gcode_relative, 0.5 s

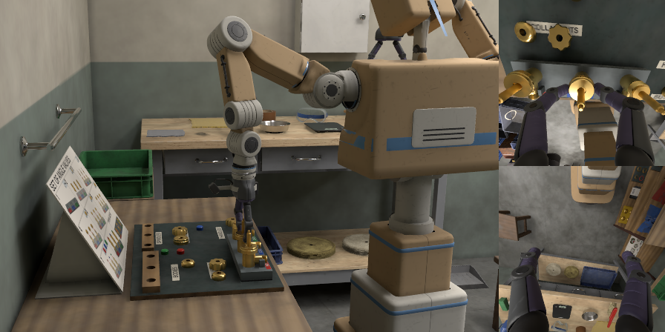R 393 -114 452, 0 0 -100, 0 100 0, 126, tips 0 -74 146, 0 74 147. L -67 533 83, 0 0 -100, 100 -4 0, 34, tips 0 25 145, 0 -26 146. Base. Camera -1484 967 609, 93 -29 -23, -30 -95 1

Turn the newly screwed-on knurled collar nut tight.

T2 G91 G1 X1.1 Y-0.4 Z0.9 A-0.2 B0.0 C-9.0 S19.7
